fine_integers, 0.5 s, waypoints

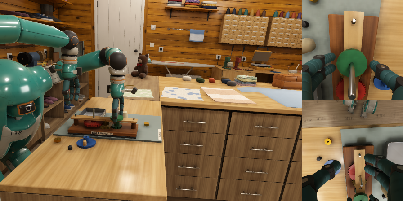R 395 21 1031, 0 0 -100, -34 94 0, 43, tips 0 -31 146, 12 29 147, -12 30 147. L 564 104 962, 1 0 -100, 33 -94 0, 63, tips 0 41 145, 12 -39 147, -12 -40 146. Base. Camera 998 -664 1298, -33 90 -28, 93 36 6
39469,2132,103098,5482,-30885,-4,4333,0,-3094,14588,1151,2945,14667,-1152,2952,14659,56378,10400,96212,30936,5329,94,6321,0,4067,14537,1151,-3949,14677,-1151,-3980,14627,0,0,0

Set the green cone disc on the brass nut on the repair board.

39470,2135,103084,5483,-30883,-1,4316,0,-3077,14583,1152,2981,14660,-1151,2988,14652,56382,10407,96110,30940,5319,93,3472,0,3114,14542,1151,-3017,14682,-1152,-3059,14631,9,-17,-1
